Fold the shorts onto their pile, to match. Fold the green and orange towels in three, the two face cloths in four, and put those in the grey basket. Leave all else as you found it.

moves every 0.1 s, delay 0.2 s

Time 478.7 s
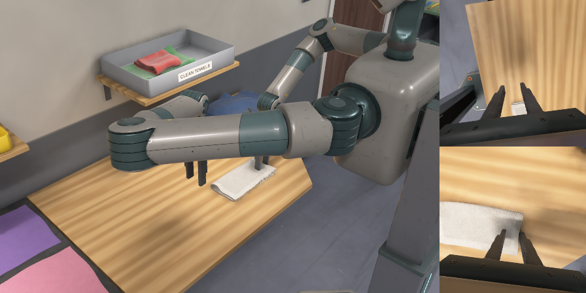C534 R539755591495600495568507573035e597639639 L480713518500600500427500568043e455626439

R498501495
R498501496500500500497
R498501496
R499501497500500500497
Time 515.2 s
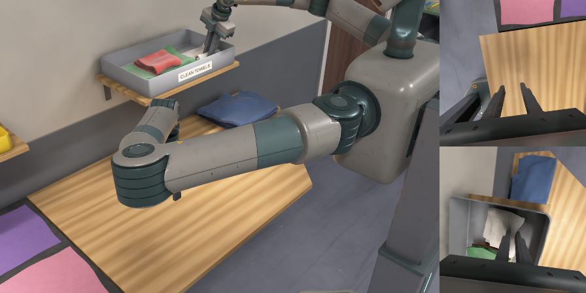C534 R487662641475594523569534436013e589606634 L463706492500600500427500568043e464623408

hold
hold
R503500499499500499507
R504500498498500497514
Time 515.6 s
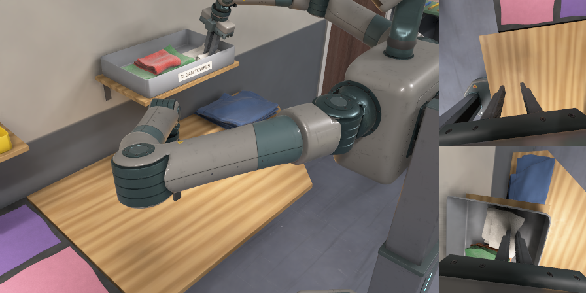C534 R487663641476595522569533436013e588607634 L463706492500600500427500568043e464623408

R505499497496500496500
R505498497496500496506
R505496497496500496500
R505495496496500496500
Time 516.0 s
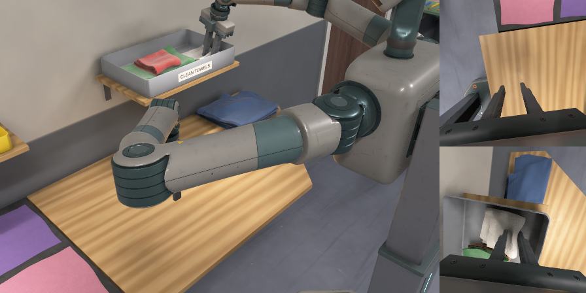C534 R488663641479596519570529435033e587607633 L463706492500600500427500568043e464623408

R506492497497500496500
R506489496498500497500
R506485497498500497500
R505480497498501498503
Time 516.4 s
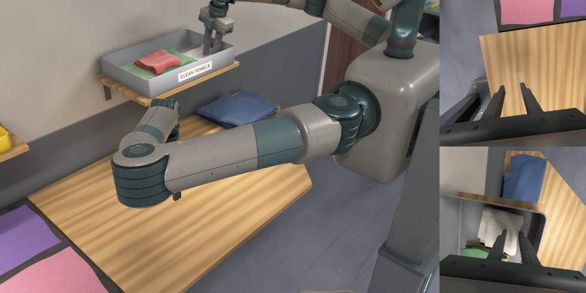C534 R489661640483597515572522434033e585606632 L463706492500600500427500568043e464623408

R503474499
R501468501
R499462502
R498459504501500501500
